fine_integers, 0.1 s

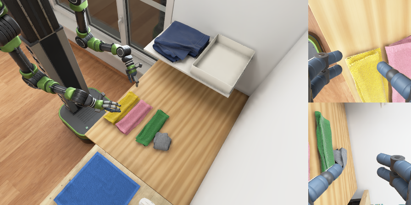R 571 -23 177, 86 51 -9, 15 -7 99, 50, tips 0 -34 145, 12 33 147, -12 33 147. L 469 233 103, 25 -8 -96, 92 -30 27, 51, tips 0 34 145, 12 -33 147, -12 -33 147. Base. Camera 1077 -370 1241, -30 43 -85, 77 64 5
57117,-2264,17684,10872,16373,16147,5016,0,-3427,14536,1151,3286,14660,-1152,3311,14706,46935,23256,10313,23559,17149,2310,5054,0,3442,14550,1151,-3332,14681,-1152,-3312,14681,0,0,0

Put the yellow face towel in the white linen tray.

56481,102,17185,7730,18203,15518,5023,0,-3435,14531,1151,3297,14653,-1152,3323,14699,47122,22691,10144,23695,17251,2129,5062,0,3450,14545,1151,-3344,14674,-1151,-3323,14674,-11,8,1
